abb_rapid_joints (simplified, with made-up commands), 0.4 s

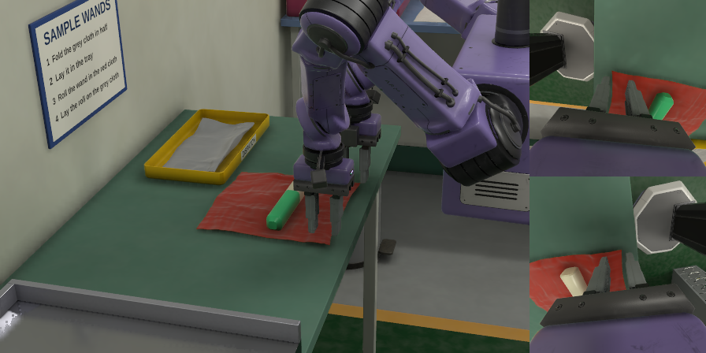R joints 118 34 61 131 -57 -79 21, 334 -79 834, 0 -1 -100, -100 -2 0, 30. L joints 147 26 34 137 -48 -51 -3, 331 135 835, 0 0 -100, 100 2 0, 30. Torso joints 650. Base. Camera -43 1386 1559, 32 -84 -43, -94 -34 -4
T_ROB_R: MoveAbsJ [117.9,33.9,61.4,131.3,-57.3,-78.8,20.6], v10, fine, tool0;
T_ROB_R: g_MoveTo 30.4;
T_ROB_L: MoveAbsJ [147.0,25.7,33.6,137.3,-47.9,-50.6,-3.0], v10, fine, tool0;
T_ROB_L: g_MoveTo 30.4;
Set_torso [649.7];
Set_base [0.0,0.0,0.0];

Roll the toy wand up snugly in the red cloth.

T_ROB_R: MoveAbsJ [114.4,33.2,60.2,130.7,-62.2,-77.4,21.2], v60, fine, tool0;
T_ROB_L: MoveAbsJ [143.9,22.5,31.9,137.0,-53.5,-45.5,-1.0], v60, fine, tool0;
Set_torso [650.7];
Set_base [0.1,0.0,0.0];
